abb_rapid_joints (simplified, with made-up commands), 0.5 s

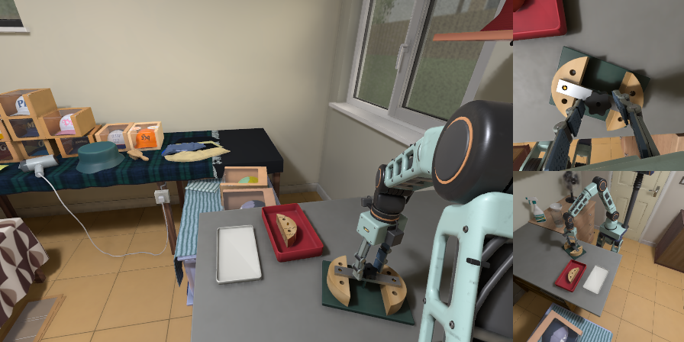R joints 21 27 5 100 -3 53 -38, 504 -145 1054, 0 0 -100, 41 -91 0, 60. Torso joints 436. Base. Camera 11 140 1602, 89 5 -46, 6 -100 0
MoveAbsJ [20.9,27.1,5.3,99.6,-3.3,53.3,-38.3], v10, fine, tool0;
g_MoveTo 59.9;
Set_torso [436.3];
Set_base [0.0,0.0,0.0];

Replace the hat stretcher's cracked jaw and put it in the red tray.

MoveAbsJ [21.9,27.3,6.6,99.6,-4.0,53.3,-44.3], v20, fine, tool0;
g_MoveTo 32.9;
Set_base [0.0,0.1,0.0];
